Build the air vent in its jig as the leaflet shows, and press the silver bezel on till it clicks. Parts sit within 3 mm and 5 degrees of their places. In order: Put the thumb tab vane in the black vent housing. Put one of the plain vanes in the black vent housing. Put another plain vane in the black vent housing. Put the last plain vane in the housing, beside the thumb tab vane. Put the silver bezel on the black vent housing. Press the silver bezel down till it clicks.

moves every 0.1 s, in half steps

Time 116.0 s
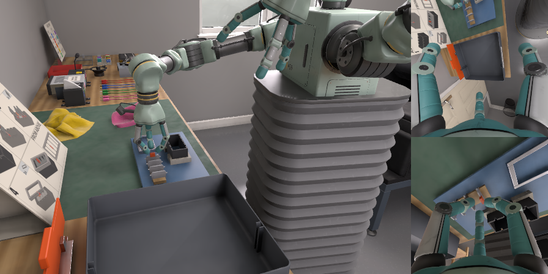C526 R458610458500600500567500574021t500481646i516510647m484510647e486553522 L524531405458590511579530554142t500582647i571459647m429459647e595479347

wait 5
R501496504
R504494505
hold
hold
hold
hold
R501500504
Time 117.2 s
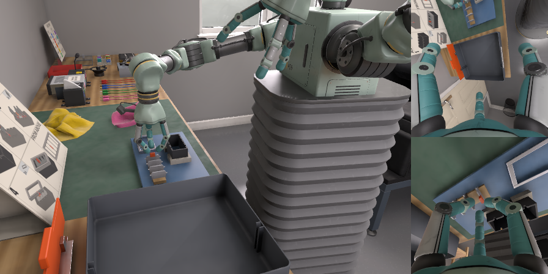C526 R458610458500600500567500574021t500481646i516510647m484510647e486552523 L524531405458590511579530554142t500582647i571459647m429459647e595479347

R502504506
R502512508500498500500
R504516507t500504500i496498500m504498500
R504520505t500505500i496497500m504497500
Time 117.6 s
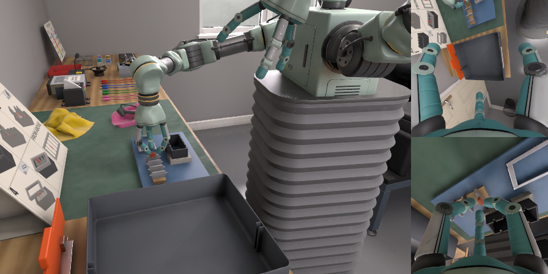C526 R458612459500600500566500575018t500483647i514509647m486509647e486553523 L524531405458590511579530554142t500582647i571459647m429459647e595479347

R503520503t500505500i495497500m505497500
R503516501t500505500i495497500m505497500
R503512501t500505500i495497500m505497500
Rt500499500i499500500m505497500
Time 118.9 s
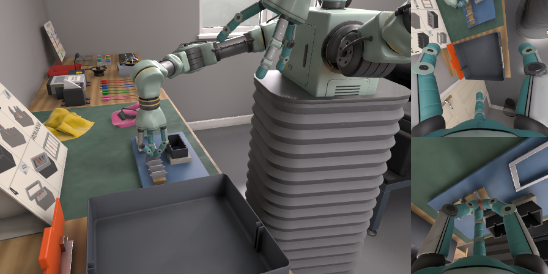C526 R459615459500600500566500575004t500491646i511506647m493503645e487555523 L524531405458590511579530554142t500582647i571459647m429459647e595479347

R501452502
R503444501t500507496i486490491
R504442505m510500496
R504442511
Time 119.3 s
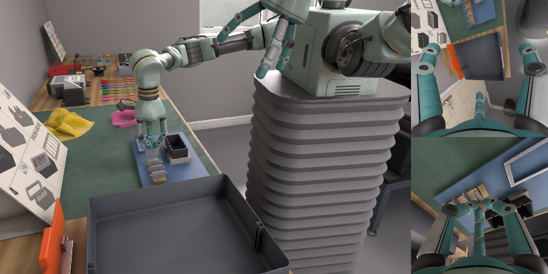C526 R459606459500600500566500575003t500491645i511506647m493503645e485550524 L524531405458590511579530554142t500582647i571459647m429459647e595479347

R511450520503500501500
R522460529m510500495
R535472537504500501500
R546484544507500502500i485490490m511500495
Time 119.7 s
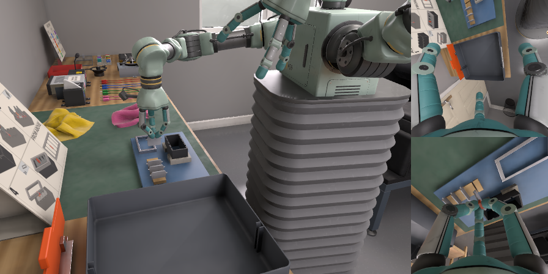C526 R461600462499600502566499575003t500491645i511506647m493503645e485545528 L524531405458590511579530554142t500582647i571459647m429459647e595479347

R557492545507500502500t501507496e502508539
R561498545507500502500t501507496i484489490m511501495e503508541
R563502538506500500500t501507496e504514530
R558506529507500502500t500508496i484491491m511494493e502508520
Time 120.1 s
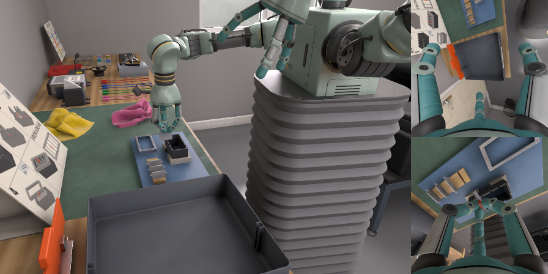C526 R470599469498600505566497575003t500491645i511506647m494503645e485546535 L524531405458590511579530554142t500582647i571459647m429459647e595479347

R547508520
R534506514504500501500
R521504508
hold
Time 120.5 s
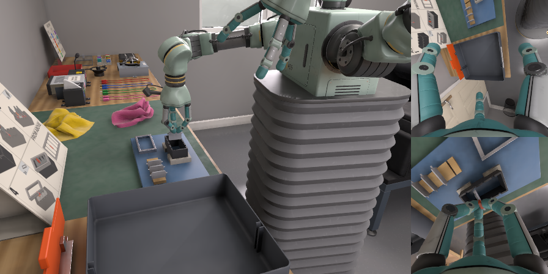C526 R476600472497600508566496575003t500491645i511506647m493502645e485547537 L524531405458590511579530554142t500582647i571459647m429459647e595479347

hold
R503498503
hold
Ri485491491m512496494
hold
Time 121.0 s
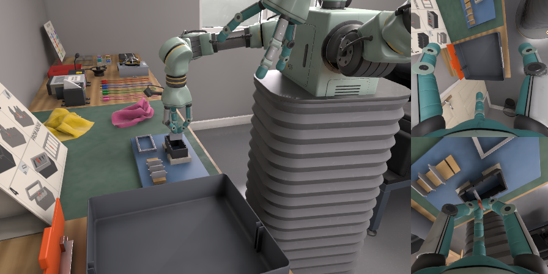C526 R477601472497600508566495575003t500491645i511506647m493502645e485547537 L524531405458590511579530554142t500582647i571459647m429459647e595479347

hold
R503500501503500501500t500506497i488493493m509498495
R503504501505498503500t500504498i490494495m507500497
R504510501505496503500t500503499i492495496m505501498
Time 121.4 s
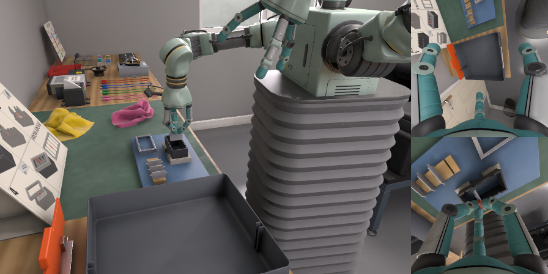C526 R477601472497599510566495575003t500491645i511506648m493502645e485547536 L524531405458590511579530554142t500582647i571459647m429459647e595479347

R504516501505494503500t500502499i493495496m504501498
R504522501t500502499i493496496m503501499e499498490
R503524501503496501500i494496497m503502499e499498490
R503524501t500501499
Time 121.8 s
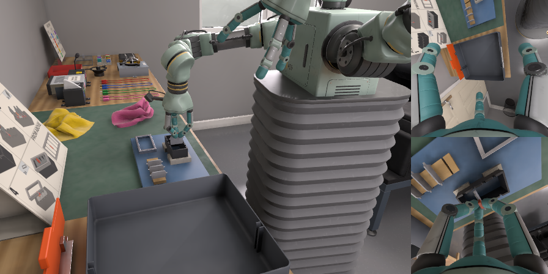C526 R477604472496599512564494577004t500491646i512506648m493503645e485547535 L524531405458590511579530554142t500582647i571459647m429459647e595479347

R501524504m502502499
R503522503i494496497
R501518504t500501500i495497497
R503514501m502502500
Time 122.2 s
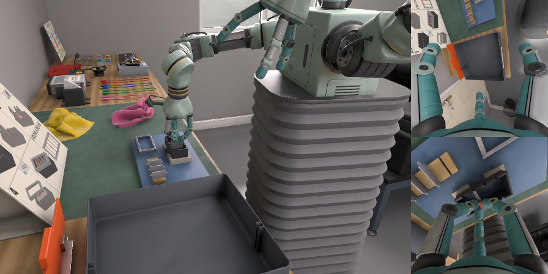C526 R477609472496599512564494577005t500490646i512506648m492503645e485549535 L524531405458590511579530554142t500582647i571459647m429459647e595479347

R503510501
R503508501
Ri496497498
Rt500501500i499499500m501500500
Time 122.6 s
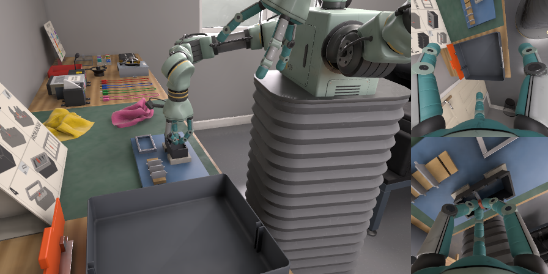C526 R477610472496599512564494577005t500490646i512507648m492503646e485550535 L524531405458590511579530554142t500582647i571459647m429459647e595479347

Rt500499500i501500500m499500500
Rt500497500i502501500m498501500
Rt500496500i503502499m497502500
Rt500496500m496503500
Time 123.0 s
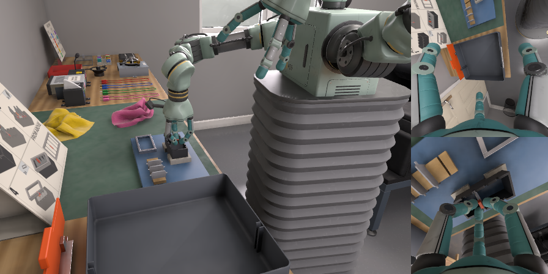C526 R477610472496599512564494577011t500487646i515508647m490504646e486550535 L524531405458590511579530554142t500582647i571459647m429459647e595479347

Rt500497500m496503500
Ri500501500m497503501
Rt500498501i499500500m498502501
R501494504
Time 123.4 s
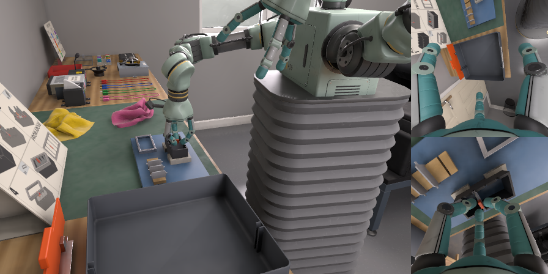C526 R477610472496599512564494577016t500484646i515509647m487507646e486550535 L524531405458590511579530554142t500582647i571459647m429459647e595479347

R501490504
Rm499501500
hold
R503496501
hold
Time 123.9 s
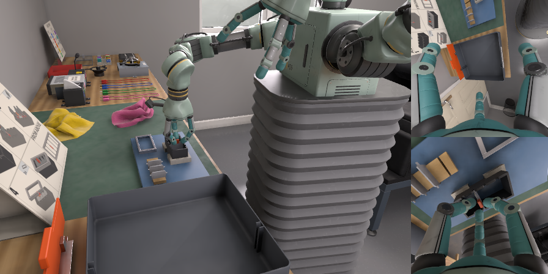C526 R477609472495599512564494577017t500484647i515509647m486508646e485549535 L524531405458590511579530554142t500582647i571459647m429459647e595479347

hold
R503490501
R501484502
R500472500
R496466495t500497499i502501499m498501500
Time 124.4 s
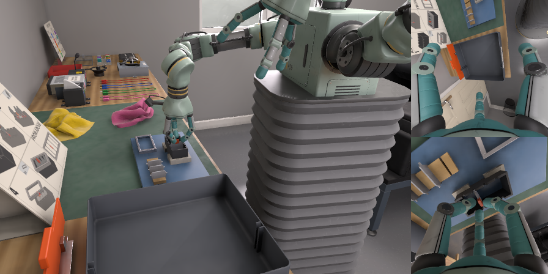C526 R477608472495599512564494577017t500484647i515509647m486508646e485548535 L524531405458590511579530554142t500582647i571459647m429459647e595479347

R487462481497502499500
R474464466496502499500t500498500i502501500
R460472448493502498500
R452484436493502498500
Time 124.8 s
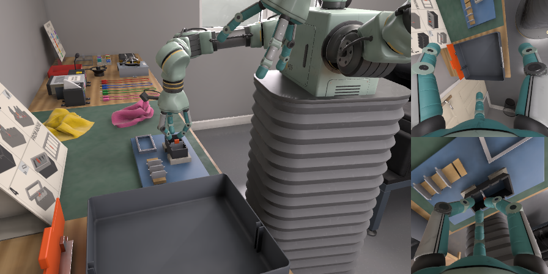C526 R473602467496599510564495576022t500481647i516510647m484509646e484544531 L524531405458590511579530554142t500582647i571459647m429459647e595479347

R445500430493502498500
R445514430491502499500
R450528438491502499500
R461538452491504499500
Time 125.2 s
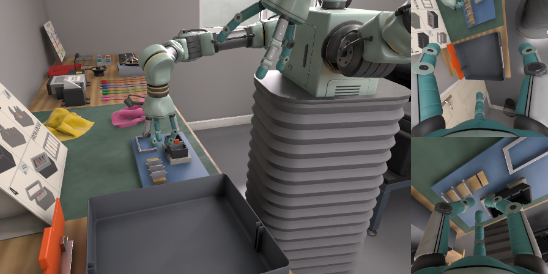C526 R465603456498600507565496576022t500481647i517510647m484509646e485545519 L523531405458590511579530554142t500582647i571459647m429459647e595479347

R475542470491504499500
R489542485491502499500
R496534495491502499500
R500526500
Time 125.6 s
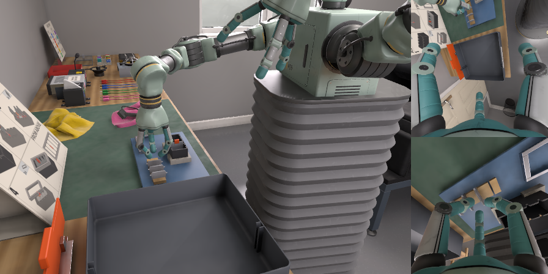C526 R461611451500600502566499575022t500481647i517510647m484509646e486550516 L524531405458590511579530554142t500582647i571459647m429459647e595479347

hold
hold
hold
hold
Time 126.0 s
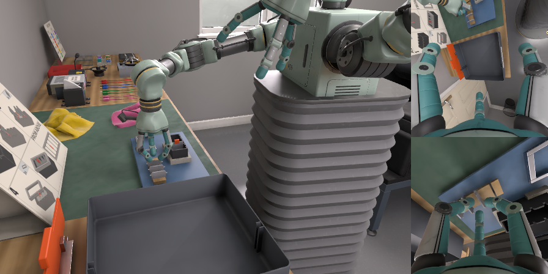C526 R461613451500600500567500575022t500481647i517510647m484509646e487552516 L524531405458590511579530554142t500582647i571459647m429459647e595479347

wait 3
R501500502
R501504502
R503510501
R503512501t500504500i496498500m503498500
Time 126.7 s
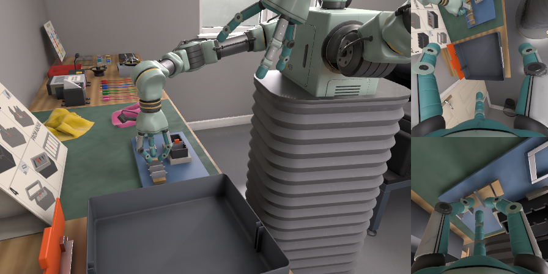C526 R461614451500600500567500575022t500481647i517510647m484509646e487552516 L524531405458590511579530554142t500582647i571459647m429459647e595479347

R503514501t500505500i495497500m504498500
R503516503t500505500i495497500m504498500
R503514503t500505500i495497500m504498500
R501510504t500505500i495497500m504498500
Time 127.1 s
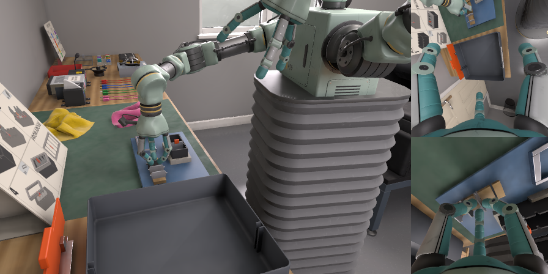C526 R461617451500600501567500575011t500487647i511507647m488507647e487554516 L524531405458590511579530554142t500582647i571459647m429459647e595479347

R501504502t500505500i495497500m504498500
Ri499499499m504497500
R503500501t500499500m505497500
Rm505497500
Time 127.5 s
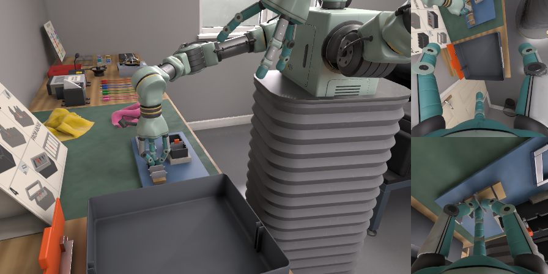C526 R461617451500600500567500575005t500490647i510506647m492504647e487554516 L524531405458590511579530554142t500582647i571459647m429459647e595479347

Rt500503498i496498498m502499498
Rt500508497i491495496m507497495
R501494504t500512495i486492492m512494492e503510497
R503486503t500511495i485491491m514493491e502502499
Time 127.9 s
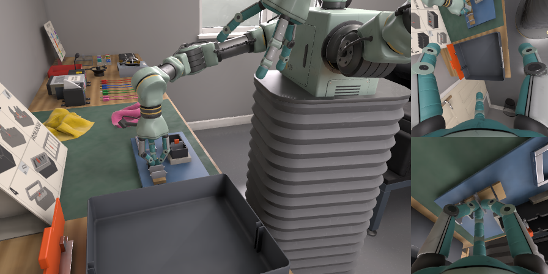C526 R461618451500600501567500575002t500492646i509506647m493503646e487555516 L524531405458590511579530554142t500582647i571459647m429459647e595479347

R503476503
R503462501
R501452502m512494492
R501444502m513494492
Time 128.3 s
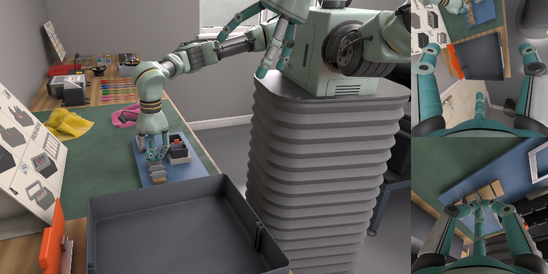C526 R461613451500600500567500574000t500493646i509506647m494503646e487553516 L524531405458590511579530554142t500582647i571459647m429459647e595479347

R502442512
R500442525
R503450547
R508458569
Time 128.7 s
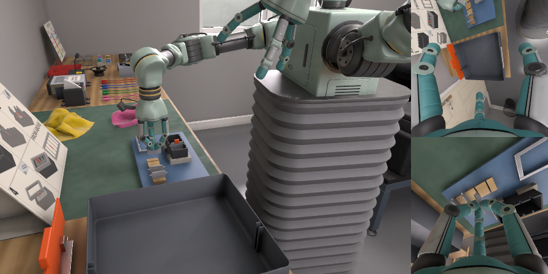C526 R461605453500600500567500575000t500493646i509506647m494503646e485547520 L524531405458590511579530554142t500582647i571459647m429459647e595479347

R520472586
R530484598
R541494598
R548500588e511518591
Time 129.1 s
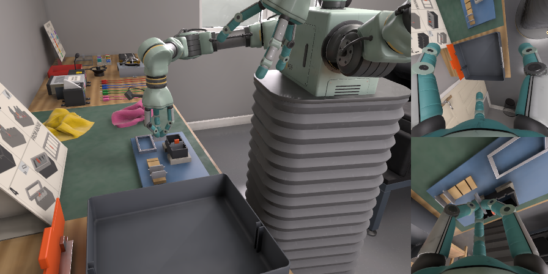C526 R464601468499600500567500574000t500493646i509506647m494503646e485545535 L524531405458590511579530554142t500582647i571459647m429459647e595479347

R552502569e512518574
R552504548
R545506529
R533506517
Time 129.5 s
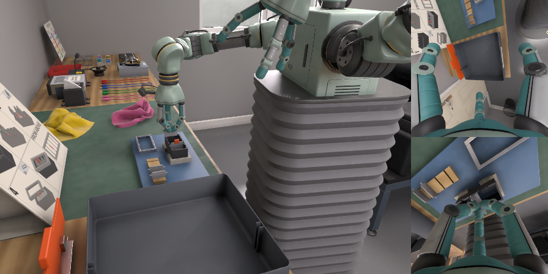C526 R472602477499600500567500574000t500493646i509506647m494503646e486548546 L524531405458590511579530554142t500582647i571459647m429459647e596480347

R520504510
Ri486490491m514495492
hold
hold
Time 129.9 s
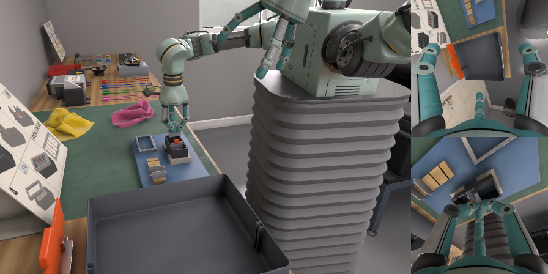C526 R474603478500600500567500574000t500493646i509506647m494503646e487549547 L524531405458590511579530554142t500582647i571459647m429459647e595480347

R503498501
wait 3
R503500501498498501500
R502504499499498503500
R502512499497498503500
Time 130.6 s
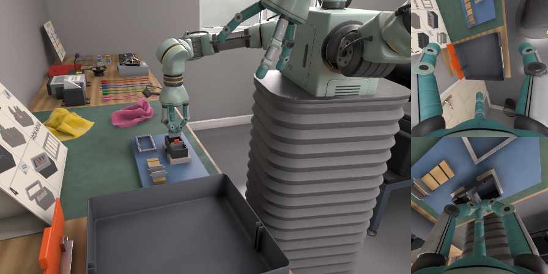C526 R474603478499600500566501575000t500493646i509505647m494503646e487549547 L524531405458590511579530554142t500582647i571459647m429459647e595480347

R504518499497498505500
R504522501
R503524501
R501524502
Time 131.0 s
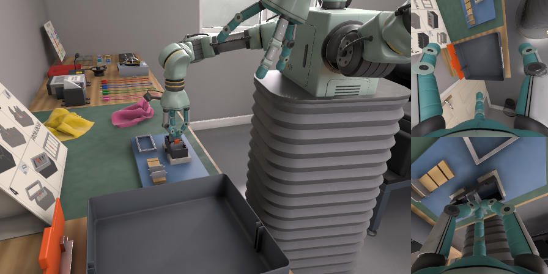C526 R474607477497600499566502575000t500493646i509505647m494503646e488552547 L524531405458590511579530554142t500582647i571459647m429459647e595480347

R503524501
R503522501t500509495m514496491
R503518501
R501514502
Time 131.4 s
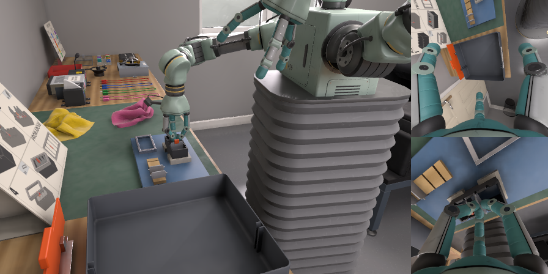C526 R475611477497600499566502575000t500493646i509505647m494503646e488554547 L524531405458590511579530554142t500582647i571459647m429459647e595480347

R501510502t500507497i489493494m511497494
R501508504t500502499i496497498m504499498
Rt500499500i501500500m499500500
R503500501t500498500i502501500m498501500
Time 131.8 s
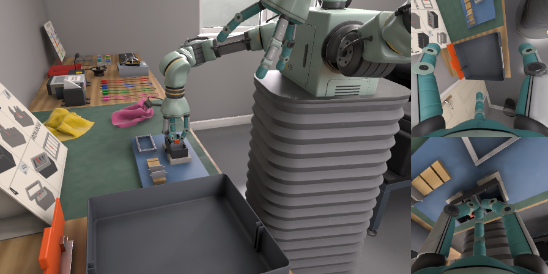C526 R474613477497600499566502576004t500491646i510507647m493503646e488555547 L524531405458590511579530554142t500582647i571459647m429459647e595480347

R503492501t500497500i502501500m497502500
R503490501t500496500i503502500m497502500
hold
Rt500497500i500500499m498502500
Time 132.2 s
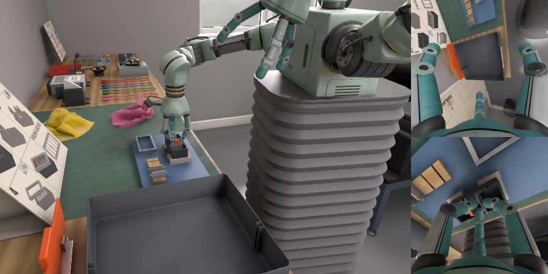C526 R475612477497600499566502575011t500487646i513508647m490505646e488555547 L524531405458590511579530554142t500582647i571459647m429459647e595480347

Rm498502500
hold
hold
R501492502m499501501
R501484502t500497500i502501500m497501500
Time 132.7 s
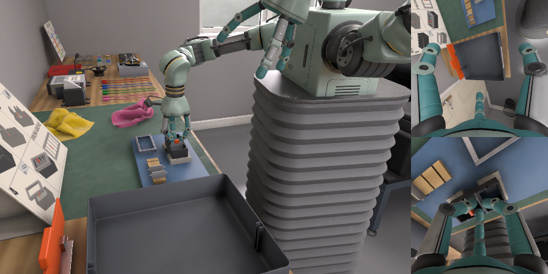C526 R474611477497600499566502575013t500486646i512508646m488507646e488555547 L524531405458590511579530554142t500582647i571459647m429459647e595480347

R501472497m498501500
R499464492t500496500i504502500m496502500
R492460469t500497500
R484464446
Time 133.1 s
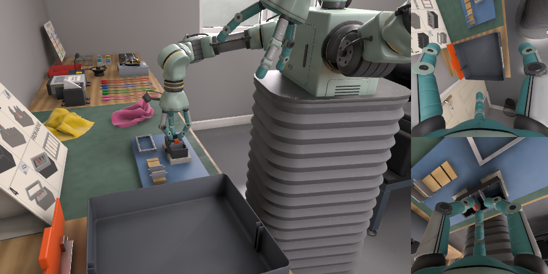C526 R474607476497600499566503575020t500482646i515509646m484509646e487551545 L524531405458590511579530554142t500582647i571459647m429459647e595480347

R475472418
R468482397499500498500
R466494385e496498371
R466504383501500497500
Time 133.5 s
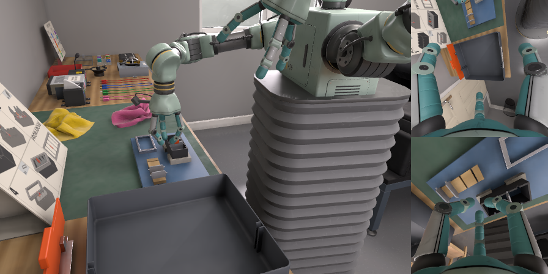C526 R468604458499600499566502575022t500481646i516510646m484509646e485548530 L523531405458590511579530554142t500582647i571459647m429459647e595479347

R470516394
R475526409500502500500
R482534439
R491536465
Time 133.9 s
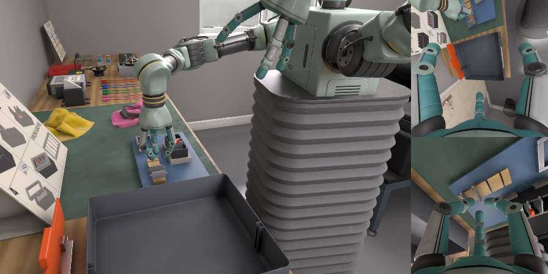C526 R464609444500600500566500575022t500481646i516510646m484509646e487550512 L524531405458590511579530554142t500582647i571459647m429459647e595479347

R496532487500500500500
R501524496499500498500
hold
R503504501
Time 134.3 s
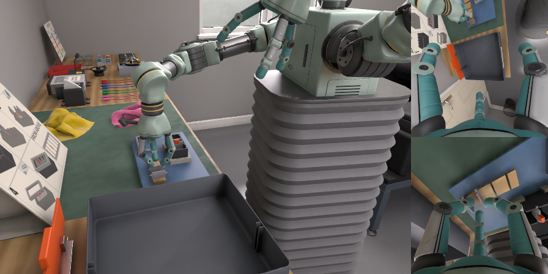C526 R464613442500600500566500575022t500481646i516510646m484509646e488552509 L524531405458590511579530554142t500582647i571459647m429459647e595479347

hold
hold
hold
R501498504
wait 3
R501500504
R501504504501502502500
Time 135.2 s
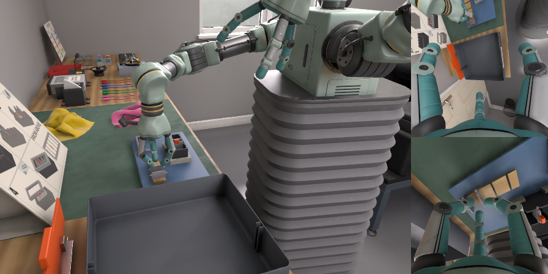C526 R464613442500600500566500575022t500481646i516510646m484509646e488552509 L524531405458590511579530554142t500582647i571459647m429459647e595479347

R502508506
R502512506t500504500i497498500m503498500
R501516504t500505500i496498500m504498500
R501516504t500505500i496498500m504498500
